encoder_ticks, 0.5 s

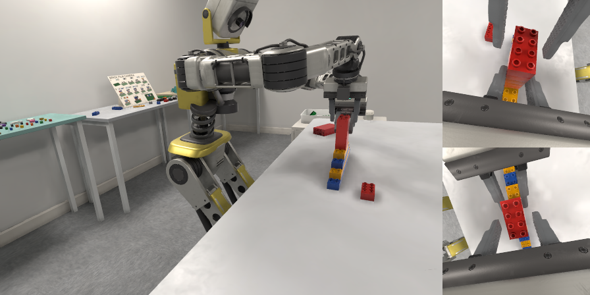R joints 90 22 -84 96 94 -82 -13, 436 7 176, 2 26 -97, 100 -5 0, 54. L joints 66 44 -72 101 109 -57 -50, 436 39 131, -5 -76 -64, -100 6 0, 31. Torso joints 337. Base. Camera 476 -887 373, -45 84 -31, 89 45 -7
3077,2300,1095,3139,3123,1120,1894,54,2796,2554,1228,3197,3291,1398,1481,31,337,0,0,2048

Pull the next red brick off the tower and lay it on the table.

3072,2301,1092,3140,3117,1124,1894,14,2796,2554,1227,3197,3291,1398,1481,0,337,0,0,2048
